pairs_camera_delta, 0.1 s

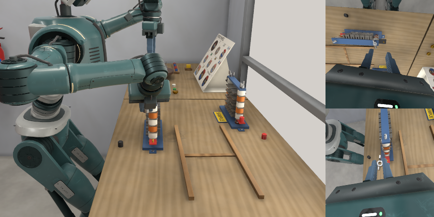R -49 -4 952, -12 44 89, 99 -4 16, 16. L -43 -204 1188, -1 94 34, 15 -33 93, 36. Base. Camera 490, 1 -94 -34

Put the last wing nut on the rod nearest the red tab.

R: position x=+9 y=-28 z=+33 rotation rx=+0.5 ry=-3.8 rz=-1.2 grip=-16 | L: position x=+0 y=+0 z=+0 rotation rx=-0.1 ry=+0.0 rz=+0.0 | base forward=+0 left=+0 turn_left=+0.0
